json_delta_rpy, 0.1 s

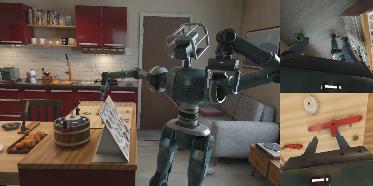R 95 -804 144, 11 -11 -99, -71 -70 0, 60. L 322 339 425, 0 0 -100, 0 -100 0, 110. Base. Camera 1183 675 564, -72 -67 -20, -69 73 3

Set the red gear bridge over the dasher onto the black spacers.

{"right": {"position": {"x": -8.6, "y": -6.5, "z": -12.0}, "rotation": {"roll": 0.1, "pitch": 0.1, "yaw": 0.0}}}
